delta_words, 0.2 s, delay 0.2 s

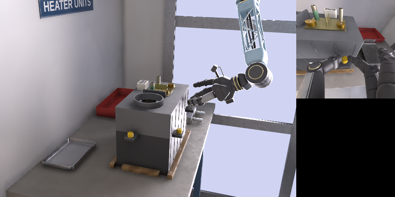R 198 455 1211, -80 49 36, 38 -5 92, 13, tips 0 -22 173, 30 102 173, 0 14 175, -30 102 173. Base. Camera 651, 1 35 94, 100 -2 0

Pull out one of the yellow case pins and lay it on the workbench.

R up 2 away 1 tipaway 0 close 12t500512497i500492504m500479492r500492504 B500500500
